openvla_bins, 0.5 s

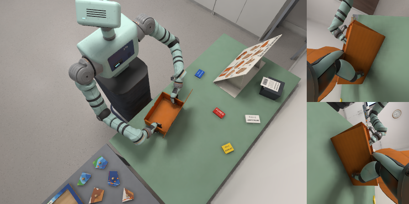R 34 185 1142, 50 42 76, 45 -87 18, 5, tips 12 31 104, 17 49 104, 4 49 105. L 159 1 1221, 28 72 64, 60 -65 47, 4, tips 11 -30 103, 17 -47 103, 4 -47 104. Base. Camera 1143, -4 -41 -91

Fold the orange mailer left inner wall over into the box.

128 128 128 128 128 128 0 129 134 124 128 124 127 128 125 127 127 124 120 128 128 128 42 126 144 132 128 119 130 127 120 129 128 128 128
